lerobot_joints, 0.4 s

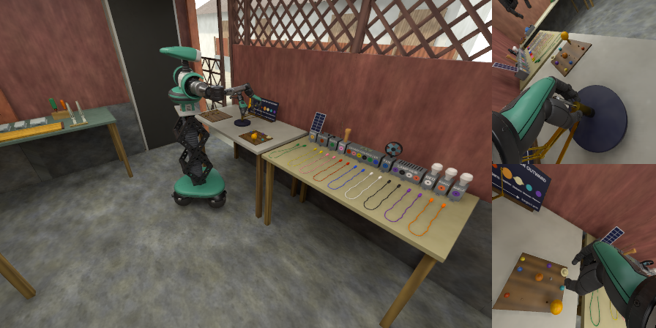R joints 96 77 -98 113 -114 57 -138, 500 -316 1072, 0 0 -100, 100 2 0, 20, tips 15 22 125, 15 72 125, 6 43 74, -10 40 66, -21 39 60. L joints 47 17 -40 61 76 -78 -74, 527 61 898, 1 -5 -100, 6 100 -5, 15, tips 16 -31 124, 24 -62 126, 6 -61 124, -10 -43 56, -22 -42 51. Torso joints 360. Base. Camera -320 -1976 1659, 34 78 -53, 92 -40 -1
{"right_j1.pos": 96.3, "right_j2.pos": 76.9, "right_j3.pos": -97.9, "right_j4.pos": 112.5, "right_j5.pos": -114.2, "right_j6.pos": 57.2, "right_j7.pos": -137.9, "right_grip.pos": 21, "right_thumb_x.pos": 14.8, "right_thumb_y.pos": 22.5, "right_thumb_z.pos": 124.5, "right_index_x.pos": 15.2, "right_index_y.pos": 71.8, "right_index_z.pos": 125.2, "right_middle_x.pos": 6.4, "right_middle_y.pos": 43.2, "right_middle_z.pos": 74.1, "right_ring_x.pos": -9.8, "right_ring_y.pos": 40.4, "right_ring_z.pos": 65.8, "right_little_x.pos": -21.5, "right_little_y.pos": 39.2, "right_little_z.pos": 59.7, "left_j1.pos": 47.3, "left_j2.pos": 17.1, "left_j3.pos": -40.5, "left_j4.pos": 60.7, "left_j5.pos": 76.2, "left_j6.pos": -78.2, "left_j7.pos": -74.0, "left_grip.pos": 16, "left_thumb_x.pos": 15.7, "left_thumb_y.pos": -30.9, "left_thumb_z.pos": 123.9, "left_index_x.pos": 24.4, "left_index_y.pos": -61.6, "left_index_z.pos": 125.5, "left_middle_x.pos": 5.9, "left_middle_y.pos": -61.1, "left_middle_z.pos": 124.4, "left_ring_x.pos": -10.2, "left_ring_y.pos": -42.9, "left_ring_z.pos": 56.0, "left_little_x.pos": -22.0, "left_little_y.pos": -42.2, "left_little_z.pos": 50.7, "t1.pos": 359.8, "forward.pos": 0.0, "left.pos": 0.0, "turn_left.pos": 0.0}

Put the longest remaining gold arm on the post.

{"right_j1.pos": 96.3, "right_j2.pos": 76.9, "right_j3.pos": -97.8, "right_j4.pos": 112.6, "right_j5.pos": -114.2, "right_j6.pos": 57.3, "right_j7.pos": -137.9, "right_grip.pos": 21, "right_thumb_x.pos": 15.0, "right_thumb_y.pos": 23.0, "right_thumb_z.pos": 124.5, "right_index_x.pos": 15.1, "right_index_y.pos": 72.2, "right_index_z.pos": 125.5, "right_middle_x.pos": 6.3, "right_middle_y.pos": 43.3, "right_middle_z.pos": 74.6, "right_ring_x.pos": -9.9, "right_ring_y.pos": 40.6, "right_ring_z.pos": 65.5, "right_little_x.pos": -21.0, "right_little_y.pos": 39.2, "right_little_z.pos": 59.2, "left_j1.pos": 47.3, "left_j2.pos": 17.4, "left_j3.pos": -40.4, "left_j4.pos": 61.5, "left_j5.pos": 76.1, "left_j6.pos": -78.5, "left_j7.pos": -73.3, "left_grip.pos": 22, "left_thumb_x.pos": 15.5, "left_thumb_y.pos": -27.3, "left_thumb_z.pos": 124.0, "left_index_x.pos": 24.3, "left_index_y.pos": -64.0, "left_index_z.pos": 125.7, "left_middle_x.pos": 5.9, "left_middle_y.pos": -63.6, "left_middle_z.pos": 124.9, "left_ring_x.pos": -10.6, "left_ring_y.pos": -42.4, "left_ring_z.pos": 55.8, "left_little_x.pos": -21.6, "left_little_y.pos": -42.2, "left_little_z.pos": 50.5, "t1.pos": 359.7, "forward.pos": 0.1, "left.pos": 0.1, "turn_left.pos": 0.0}
